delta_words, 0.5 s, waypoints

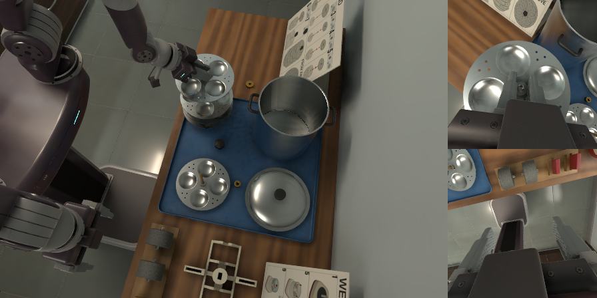R -265 630 64, 0 100 0, -24 0 -97, 94. L -56 732 556, 65 73 20, 29 0 -96, 20. Base. Camera 971, 0 92 39, 100 0 0

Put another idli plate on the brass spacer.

R near 1 L down 4 away 5 tipaway 0 close 20 B500500500
